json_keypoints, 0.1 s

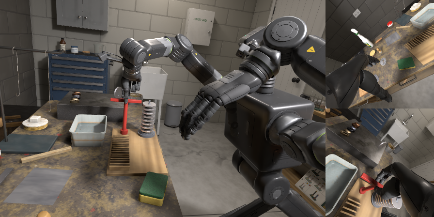R 545 -156 163, 0 1 -100, -4 -100 -1, 9, tips 15 33 124, 23 57 125, 6 57 125, -10 40 63, -21 39 56. L 381 282 238, 0 0 -100, -100 0 0, 96, tips 15 12 123, 21 -106 124, 4 -106 125, -13 -107 122, -28 -104 102. Base. Camera 578 660 411, -21 -92 -32, -98 19 12
{"right": {"points": [545.4, -157.5, 283.4, 545.4, -142.1, 163.6, 544.4, -170.9, 163.3], "thumb": [15.1, 33.5, 123.8], "index": [23.4, 57.3, 125.1], "middle": [6.0, 57.2, 125.0], "ring": [-10.1, 40.5, 62.6], "little": [-21.2, 39.0, 56.4]}, "left": {"points": [380.9, 282.0, 357.6, 322.8, 281.9, 237.7, 438.8, 281.7, 237.5], "thumb": [15.0, 12.0, 123.1], "index": [21.1, -105.6, 124.2], "middle": [4.0, -106.2, 125.3], "ring": [-12.6, -106.9, 121.5], "little": [-28.1, -104.4, 102.2]}, "base": [0.0, 0.0, 0.000]}

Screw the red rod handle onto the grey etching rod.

{"right": {"points": [544.9, -158.0, 288.4, 544.8, -147.0, 168.5, 544.0, -167.0, 168.4], "thumb": [17.7, 52.9, 117.2], "index": [21.6, 47.0, 121.5], "middle": [5.9, 46.5, 120.3], "ring": [-10.2, 40.6, 61.1], "little": [-20.3, 40.0, 54.9]}, "left": {"points": [380.9, 282.1, 357.7, 322.7, 281.9, 237.7, 438.7, 281.7, 237.6]}, "base": [0.1, 0.0, 0.000]}
